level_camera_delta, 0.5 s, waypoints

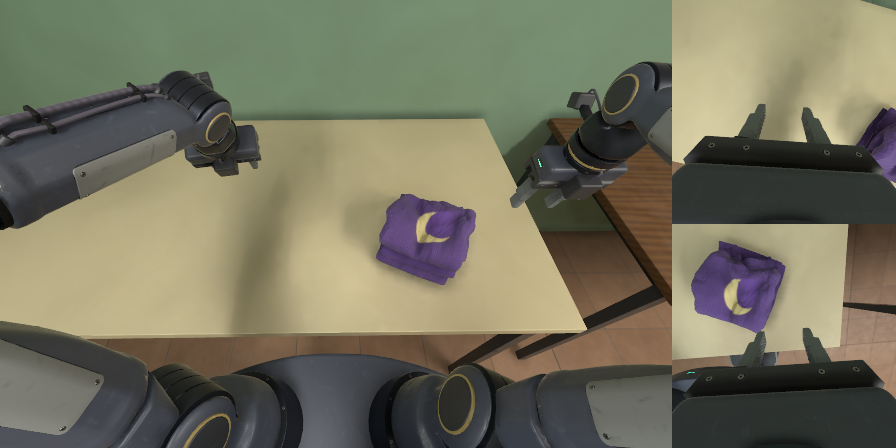R 354 408 345, 0 99 17, 100 0 0, 53. L -194 410 439, -8 87 49, 98 0 17, 52. Base. Head 0 54. Camera 680, 0 81 58, 100 0 0

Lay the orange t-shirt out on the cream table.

R499500501500500500500 L500500500500500500500 B502621499
